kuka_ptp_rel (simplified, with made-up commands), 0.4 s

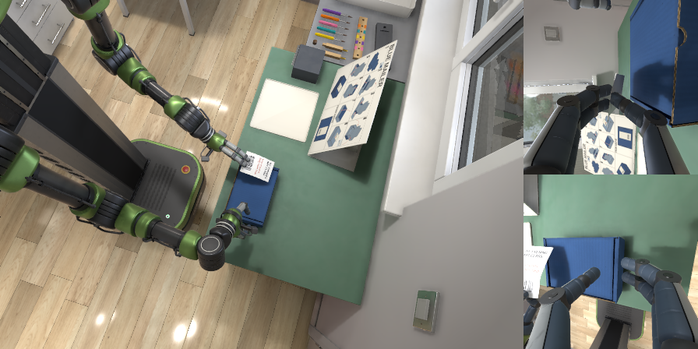R joints 5 11 93 60 -95 84, 583 -124 893, 27 32 -91, 12 -95 -30, 30, tips 0 -24 146, 12 23 147, -12 23 147. L joints -23 -20 113 -9 -53 7, 517 66 900, 95 -29 -15, -12 12 -99, 0, tips 0 6 144, 12 -6 146, -12 -6 146. Torso joints 644. Base. Camera 646 -285 1995, -5 28 -96, 96 29 3

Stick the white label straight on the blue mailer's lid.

R: PTP_REL {A1 -0.03, A2 -0.06, A3 0.13, A4 -0.02, A5 0.00, A6 0.05}
R: GRIP(29.7)
L: PTP_REL {A1 -9.30, A2 5.91, A3 -5.75, A4 -6.86, A5 -2.80, A6 10.82}
L: SET_thumb({thumb_x 0.0, thumb_y 1.1, thumb_z 0.4})
L: SET_middle({middle_x 0.0, middle_y 1.0, middle_z -0.3})
